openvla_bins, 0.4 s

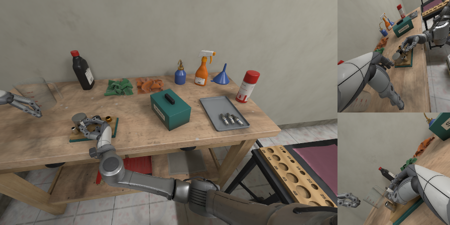R -349 53 564, -94 -26 21, 33 -70 63, 7, tips 17 39 134, 26 63 135, 7 61 135, -11 47 60. L -534 32 477, 0 74 68, -73 46 -50, 104, tips 9 10 133, 25 -112 135, 6 -113 135, -11 -113 131. Base. Head -8 42. Camera 647, 0 -74 -67

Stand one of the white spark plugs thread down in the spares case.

128 126 126 128 128 128 21 130 115 132 129 135 130 128 134 131 128 128 128 128 128 128 128 128 128 255 128 128 128 128 128 128 128 128 128 128 128 128 128 128 128 128 128
